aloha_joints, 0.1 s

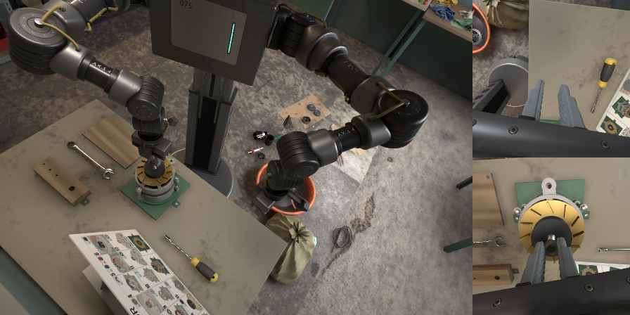R joints 94 5 -113 111 -67 -4 -155, 416 -53 193, 0 0 -100, 19 98 0, 18. L joints 101 45 -116 111 -70 1 37, 480 320 232, 0 -1 -100, 88 -48 1, 22. Torso joints 888. Base. Camera 860 194 973, -58 0 -81, -25 95 18
[1.765, 0.778, -2.024, 1.942, -1.220, 0.015, 0.639, 0.20, 1.647, 0.090, -1.970, 1.937, -1.177, -0.062, -2.707, 0.16, 0.888, 0.000, 0.000, 0.000]

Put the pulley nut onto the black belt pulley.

[1.765, 0.778, -2.024, 1.942, -1.220, 0.015, 0.639, 0.20, 1.634, 0.089, -1.977, 1.927, -1.172, -0.074, -2.714, 0.00, 0.888, 0.000, 0.000, 0.000]
